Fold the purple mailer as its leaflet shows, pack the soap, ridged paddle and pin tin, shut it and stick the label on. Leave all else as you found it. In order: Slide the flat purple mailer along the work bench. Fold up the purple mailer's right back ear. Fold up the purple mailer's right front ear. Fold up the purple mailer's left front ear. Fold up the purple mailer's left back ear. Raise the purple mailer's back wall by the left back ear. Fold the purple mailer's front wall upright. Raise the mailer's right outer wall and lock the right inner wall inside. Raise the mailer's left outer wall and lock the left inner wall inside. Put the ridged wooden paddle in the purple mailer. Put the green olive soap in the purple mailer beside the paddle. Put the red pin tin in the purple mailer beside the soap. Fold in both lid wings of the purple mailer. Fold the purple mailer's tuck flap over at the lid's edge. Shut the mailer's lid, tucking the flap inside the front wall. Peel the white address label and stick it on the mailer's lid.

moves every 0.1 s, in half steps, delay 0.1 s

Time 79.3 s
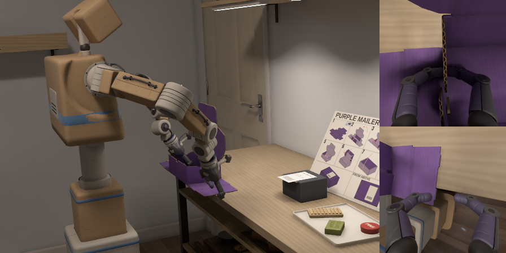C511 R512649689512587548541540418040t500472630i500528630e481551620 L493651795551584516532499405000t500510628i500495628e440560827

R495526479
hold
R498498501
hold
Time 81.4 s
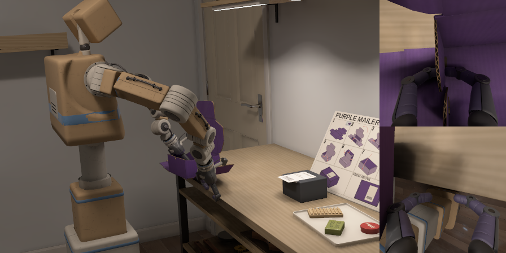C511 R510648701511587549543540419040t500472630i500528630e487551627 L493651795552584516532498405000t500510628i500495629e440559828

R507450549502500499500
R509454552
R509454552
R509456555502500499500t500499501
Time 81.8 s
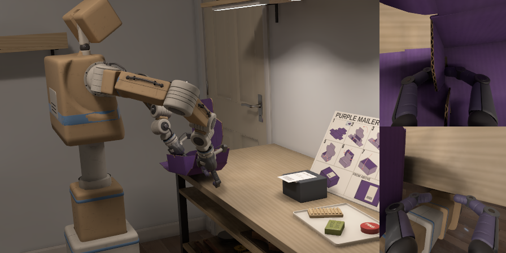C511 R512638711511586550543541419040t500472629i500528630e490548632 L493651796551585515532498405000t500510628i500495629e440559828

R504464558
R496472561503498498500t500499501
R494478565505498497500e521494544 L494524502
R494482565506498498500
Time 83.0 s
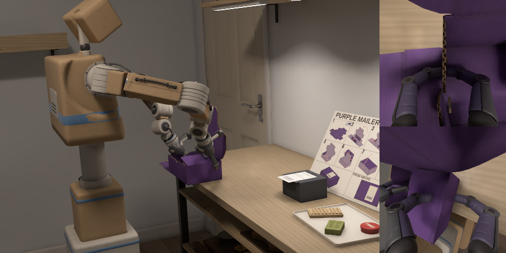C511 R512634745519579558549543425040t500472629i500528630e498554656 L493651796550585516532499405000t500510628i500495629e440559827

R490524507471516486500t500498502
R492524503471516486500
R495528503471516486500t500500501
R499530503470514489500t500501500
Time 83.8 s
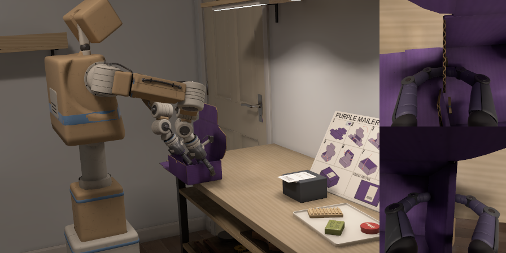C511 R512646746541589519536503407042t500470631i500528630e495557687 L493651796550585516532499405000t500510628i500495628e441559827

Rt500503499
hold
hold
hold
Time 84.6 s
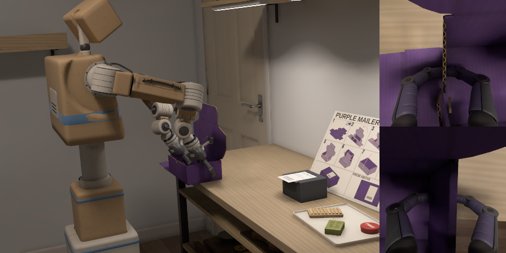C511 R512647745542589517535502406037t500471630i500524630e495557687 L493651796550585516532499405000t500510628i500495629e441559827

R504502492t500501500i500495500
R506504491i500495500
R504504492498500501500i500495500
R504502492497500499500i500495500
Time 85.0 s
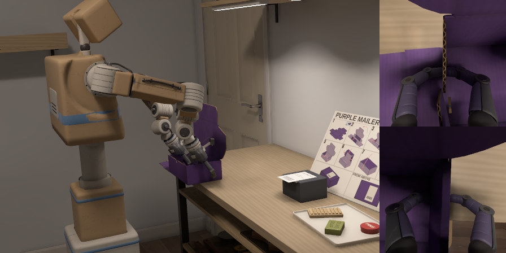C511 R513648744542589517535501406032t500470630i500519630e496558686 L493651796550585516532499405000t500510628i500495629e441559827

Ri500495500
Rt500498501i500495500
Rt500498501i500495500
Ri500495500
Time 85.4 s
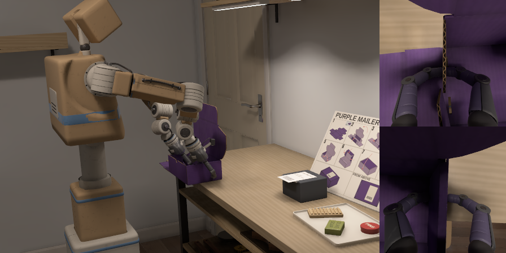C511 R514648743542589516535500406029t500468631i500513630e496558686 L493651796550585516532499405000t500510628i500495629e441559827

Ri500495500
Ri500495500
Ri500495500
Rt500503500i500497498
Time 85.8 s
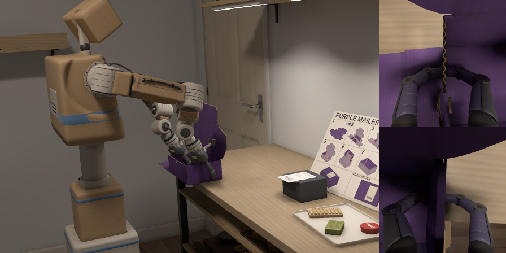C511 R514648743543589516535500406026t500466632i500508631e496558686 L493651796550585516532499405000t500510628i500495629e441559827

Rt500510497i500489492
R498500501t500516494i500482486
Rt500518494i500480485
R499502498t500516494
R499504498
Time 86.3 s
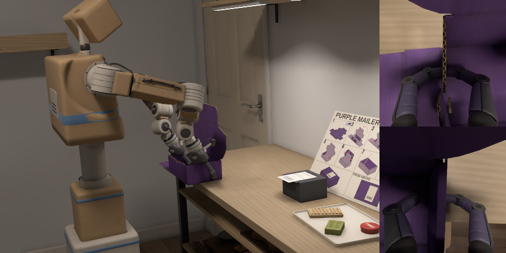C511 R514648743543589516535500406021t500470631i500507630e496558685 L493651796550585516532499405000t500510628i500495629e441559827

Ri500481486
Rt500515493i500477486
hold
hold
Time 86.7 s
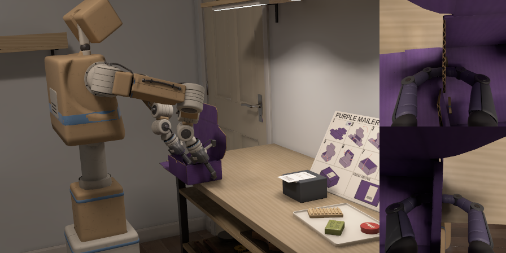C511 R515649741543589516535500406008t500478628i500502627e496558685 L493651796550585516532500405000t500510628i500495628e441559827

Rt500510496i500479487
hold
hold
Rt500510495
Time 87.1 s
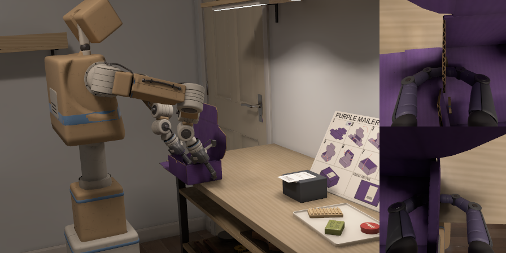C511 R515648741543589515535500406005t500480629i500501629e496558685 L493651796550585517532500405000t500510628i500495629e441559827

R492500510502498499500
R492500513503500491500 L493522500499500498500
R492498513503502483500 L493520500497500502500
R492500513504502478500 L493518500495500503500
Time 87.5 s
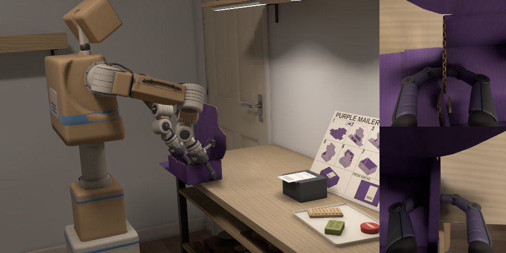C511 R515648741549586516534498406005t500480629i500501629e495559686 L493651796549586515532499405000t500510628i500495628e440559828

R492502513505504475500 L493516500495500506500
R491504511504504478500 L492514498493500507500
R491506511504502481500t500511494i500478484 L492512498494500509500
R491510511503502486500 L492510498492500510500
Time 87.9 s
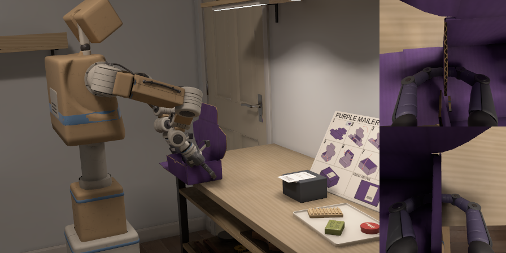C511 R515648742560578516532495405004t500480629i500501630e493562688 L493651796544589512532497405000t500510628i500495629e440558828

L491510497492500510500
R492514510
L492510498
R491512508
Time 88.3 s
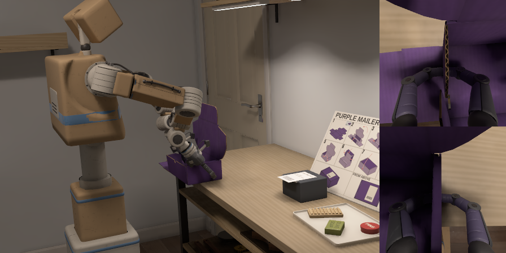C511 R515648742559579517532496405004t500480629i500501630e494562688 L493651796540591510532496405000t500510629i500495629e440557829

hold
hold
R491518508
R491522508
R491524508
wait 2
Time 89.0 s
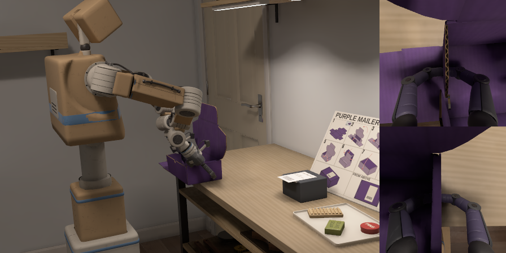C511 R515648742559579517532496405004t500480629i500501630e494561688 L492651796541591510532496405000t500510629i500495629e440557829

hold
hold
R493510507500500500500
R493496507497498514500
R493490507498496521500
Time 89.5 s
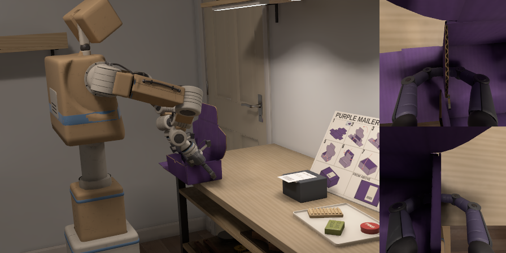C511 R515648742553583516534497406004t500481629i500501630e495560687 L492651796540591510532496405000t500510629i500495629e440557829

R493486507497496524500
R493490507499498516500
R495496506
R495504506
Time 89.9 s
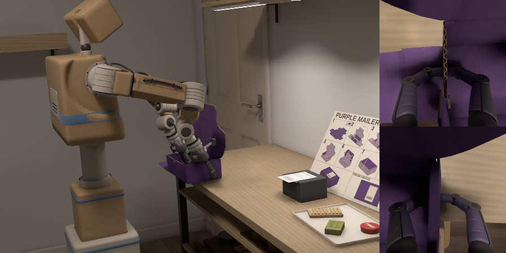C511 R514647742542589515535499406004t500481629i500501631e496557685 L492651796540591510532496405000t500510629i500495629e440557829

R496506508
R495504506
hold
hold
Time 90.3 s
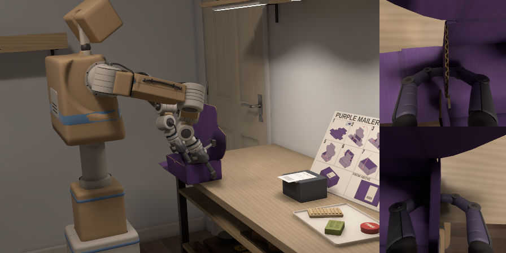C511 R515648742543589516535499406004t500481629i500501631e496558685 L492651796540591510532496405000t500510629i500495629e440557829

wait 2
R493498507503500491500
R493498507504502481500
R493500507504504478500
R493504507505504475500
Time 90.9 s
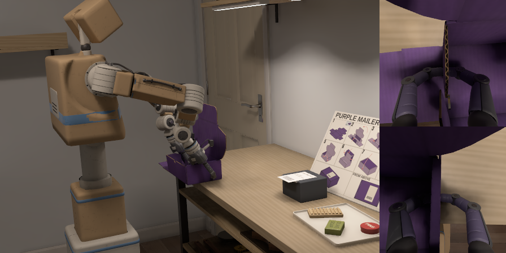C511 R515648742552584516533497406004t500481629i500501631e495560687 L492651796540591510532496405000t500510629i500495629e440557829

R493506507504504478500
R495510506504502481500
R495512506
R495516506502502489500
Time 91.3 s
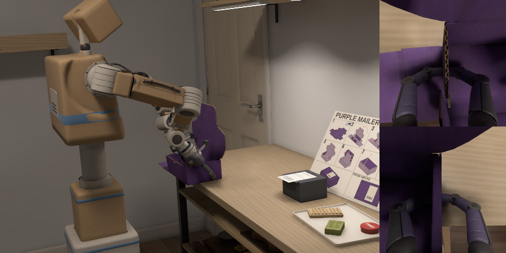C511 R515648742560578517532496405004t500481629i500501631e493562688 L492651796540591510532496405000t500510629i500495629e440557829

hold
hold
hold
R495504506500500500500
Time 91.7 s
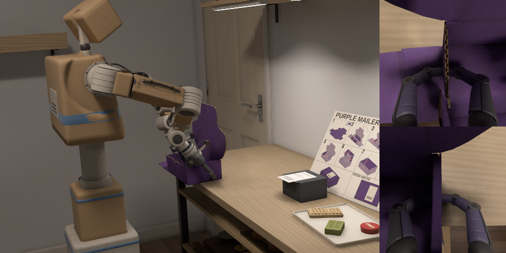C511 R515648742559579516532496405004t500481629i500501630e494561688 L492651796540591510532496405000t500510629i500495629e440557829

R496496505499498513500
R496490505498496521500
R495488506499496523500
R495490506500498517500
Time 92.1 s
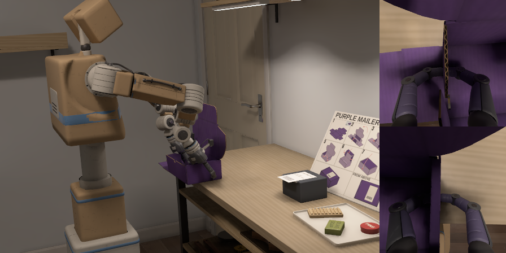C511 R515647742545588516535499406004t500480629i500501631e496557686 L492651796540591510532496405000t500510629i500495629e440557829

R495496506
R495502506
R495506506
R495504506
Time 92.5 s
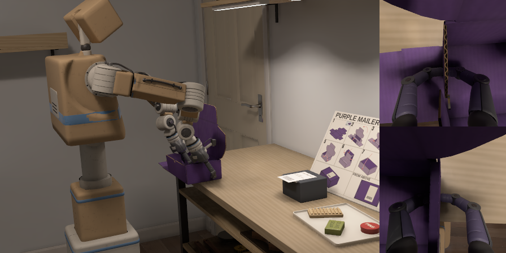C511 R515648742543589515535499406004t500481629i500501631e496557685 L492651796540591510532496405000t500510629i500495629e440557829

hold
hold
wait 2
R495498506503500491500
R495498506504502481500
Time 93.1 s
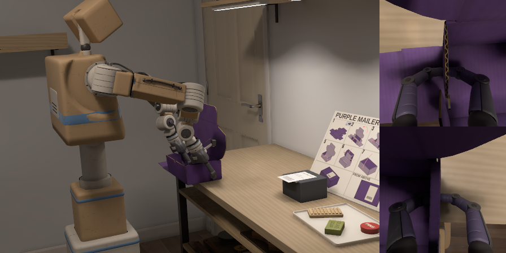C511 R515648742545588516535499406004t500481629i500501631e496558686 L492651796540591510532496405000t500510629i500495629e440557829

R493502507503504476500
R493506507503504476500
R495508506504504478500
R495512506505502482500
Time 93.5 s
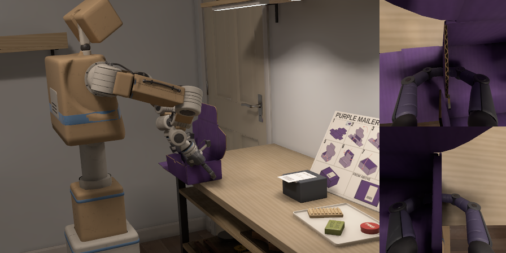C511 R515648742558580516532495405004t500481629i500501631e493561689 L492651796540591510532496405000t500510629i500495629e440557829

R493516505504502485500
R493518505
hold
hold
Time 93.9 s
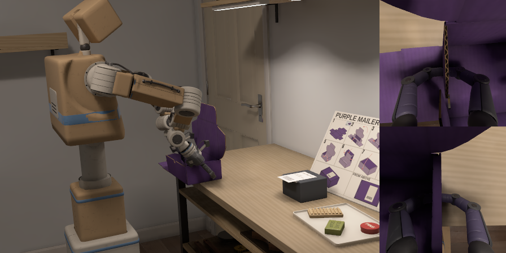C511 R515648742559579516532496405004t500481629i500501631e493561688 L492651796540591510532496405000t500510629i500495629e440557829

hold
R493504505t500509494i500479484
R495494506t500508495i500481486
R494492509501502484500t500507496i500483487
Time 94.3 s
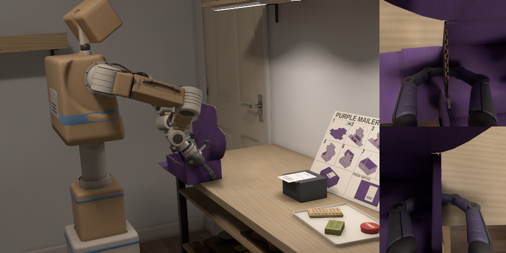C511 R515648742559579516532495405004t500480629i500501631e493562689 L492651796540591510532496405000t500510628i500495629e440557829

R495492513500502486500t500506496i500484488
R495500513501502487500
R494508512i500485489
R494512512t500505497
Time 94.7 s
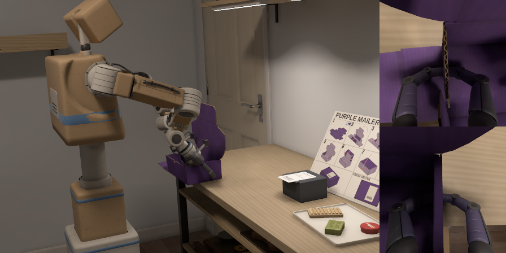C511 R515648742561578516532494405004t500480629i500501631e493562690 L492651796540591510532496405000t500510628i500495629e440557829

R494518512i500486490
R494522512
R492524510
R494524509
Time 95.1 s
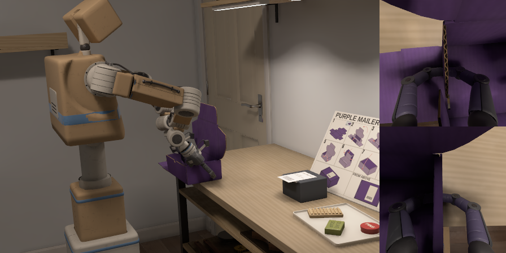C511 R515648743560579516532495405004t500481628i500501631e493562690 L492651796540591510532496405000t500509629i500495629e440557829

hold
Rt500504498
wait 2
R496516505503500491500t500508495i500481485 L495506496t500494497i500511495
R497508502505496494500t500510494i500478482 L496502498t500500501i500501500
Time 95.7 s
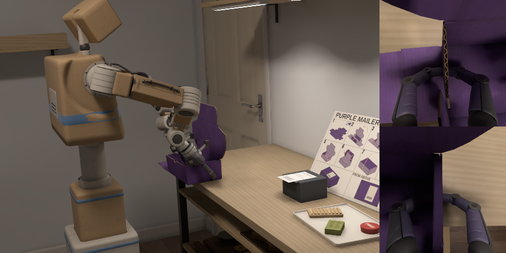C511 R515648743558580517533496406004t500481628i500501631e494561689 L492651796540591510532496405000t500510629i500495629e440557829

R498506501 L496498498t500502500i500498500
L496492498t500504500i500496500
L493478497t500511500i500487500
R497506502 L489462498t500520500i500477500
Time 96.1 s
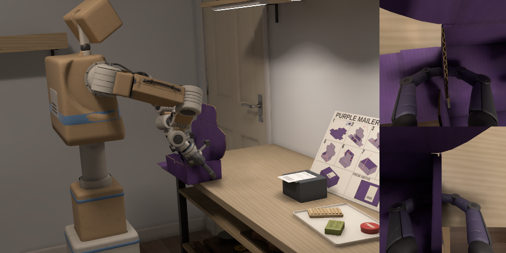C511 R515648743558579518534496406004t500480628i500501631e494561688 L491649796540591509532495405007t500514629i500490629e440556830

Rt500511494 L487452499t500514501i500481501
L484446501i500488501
L474434508i500496501
L464426518
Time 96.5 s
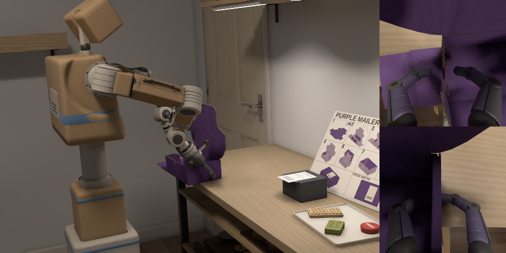C511 R515648743559579518534496406004t500480628i500500631e494561688 L488638796540591509532495405040t500529630i500472630e440549834

L454430529497500502500
L449442543491502501500
L446482559483504500500
L442526574474508501500e380520615
